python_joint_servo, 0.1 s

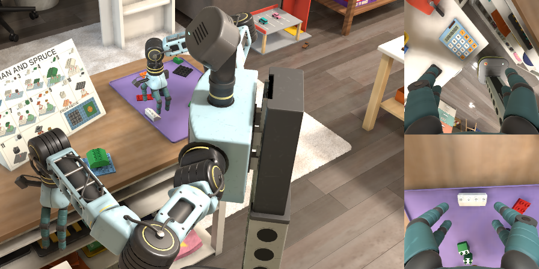R joints 78 104 -96 116 -95 73 -121, 321 -475 63, 0 0 -100, 68 -73 0, 78, tips 18 -47 131, 19 47 131, -19 47 131, -19 -47 131. L joints 151 77 -129 120 111 -102 131, 369 323 287, 0 0 -100, 0 -100 0, 112, tips 19 66 131, 19 -66 131, -19 -66 131, -19 66 131. Torso joints 642. Base. Camera -25 1112 1231, 8 -77 -63, -99 -13 3
right.servo_j([1.355, 1.814, -1.670, 2.017, -1.659, 1.272, -2.106])
right.gripper.move(0.078)
right.move_thumb(0.018, -0.047, 0.131)
right.move_index(0.019, 0.047, 0.131)
right.move_middle(-0.019, 0.047, 0.131)
right.move_ring(-0.019, -0.047, 0.131)
left.servo_j([2.635, 1.337, -2.258, 2.094, 1.939, -1.774, 2.286])
left.gripper.move(0.112)
left.move_thumb(0.019, 0.066, 0.131)
left.move_index(0.019, -0.066, 0.131)
left.move_middle(-0.019, -0.066, 0.131)
left.move_ring(-0.019, 0.066, 0.131)
torso.move(0.642)
base.move(0.000, 0.000, 0.000)

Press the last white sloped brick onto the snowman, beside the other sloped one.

right.servo_j([1.337, 1.814, -1.696, 2.002, -1.674, 1.227, -2.121])
